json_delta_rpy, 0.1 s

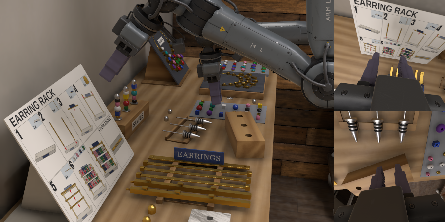R 322 -215 115, -18 -1 -98, 17 -98 -2, 24. L 430 301 340, 57 8 -82, 14 -99 0, 40. Base. Camera -36 1244 655, 31 -88 -36, -94 -34 1

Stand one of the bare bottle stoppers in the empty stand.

{"right": {"position": {"x": 18.8, "y": -7.0, "z": -5.9}, "rotation": {"roll": -0.6, "pitch": 1.8, "yaw": -2.2}}}
